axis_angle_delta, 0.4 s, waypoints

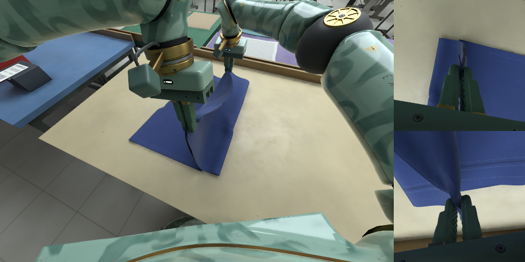R 727 -202 82, 15 -19 -97, 49 87 -9, 8. L 363 -7 188, -26 -13 -96, 47 85 -25, 5. Base. Head -6 57. Camera 199 -7 420, 54 -5 -84, -10 -99 0

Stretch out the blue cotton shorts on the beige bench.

right position: 0.0 0.0 0.0; rotation: 0.90 0.43 0.06 0.1; gripper: 0.7
left position: 0.0 0.0 0.0; gripper: 0.6
base: 1.0 1.9 0.0
